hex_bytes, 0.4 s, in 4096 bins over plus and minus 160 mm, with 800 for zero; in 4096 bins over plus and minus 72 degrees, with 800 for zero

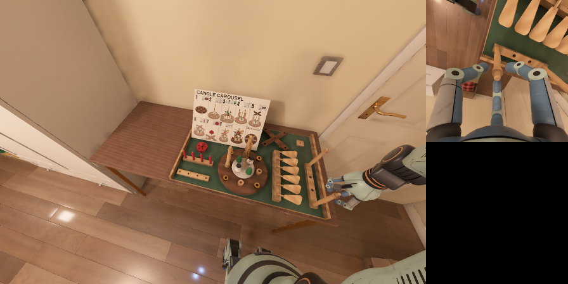R 482 561 161, 1 100 0, 40 0 92, 35, tips 0 -26 146, 22 13 147, -22 13 147. Base. Camera 744, 0 81 59, 100 0 0

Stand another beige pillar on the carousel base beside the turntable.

7FF7FFB20800800800C02800800800800800800800800800800800800
